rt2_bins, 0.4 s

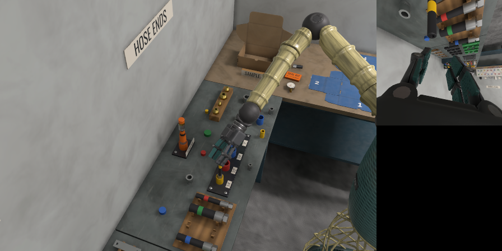R 714 -80 224, 44 67 -60, -69 68 25, 44. Base. Camera 555 838 1388, 20 -66 -72, -97 -25 -4

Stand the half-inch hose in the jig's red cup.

0 135 150 119 94 166 97 155 128 128 128
